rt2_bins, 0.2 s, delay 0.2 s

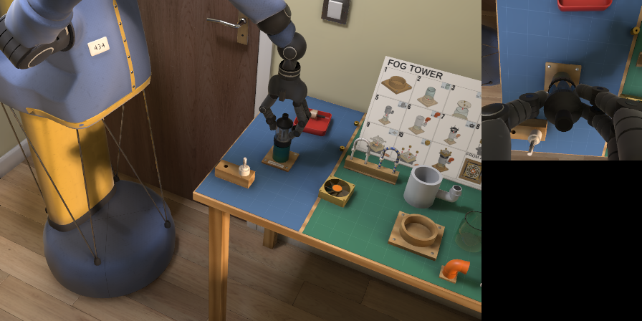R 714 101 124, 1 1 -100, 99 13 1, 39, tips 0 -31 176, 15 29 178, -15 31 178. Base. Camera 1231 -1043 1059, -38 66 -65, 85 53 4

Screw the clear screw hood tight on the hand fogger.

0 128 128 128 128 128 56 215 128 131 126 128 126 127 128 125 127 128 128 128
